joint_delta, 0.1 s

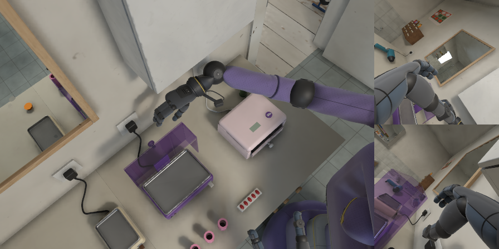R joints 62 31 -21 60 88 -49 -49, 711 -296 1164, 54 39 -74, 58 46 67, 59, tips 16 3 106, 26 78 107, 7 78 107. L joints 46 12 -38 142 0 -77 128, 428 23 1329, 42 -90 13, -90 -43 1, 83, tips 17 11 104, 26 -92 107, 7 -92 107. Torso joints 413. Camera 552 106 2011, 10 -41 -91, -99 -7 -8

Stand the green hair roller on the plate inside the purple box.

R421578511613473507596499t500500500i500500500m500500500 L500500500499500500500500
